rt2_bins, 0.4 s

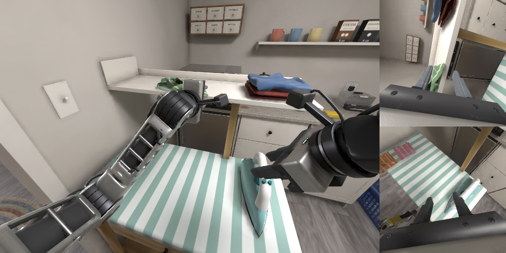R 374 -99 1149, 51 35 -79, 75 -63 20, 49. L 583 67 1216, 97 -17 -19, -19 3 -98, 48. Base. Head 12 32. Camera 128 18 1378, 83 17 -52, 20 -98 0

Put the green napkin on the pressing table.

0 128 128 128 128 128 128 142 125 128 118 126 118 131 143 128 128 128 128 128
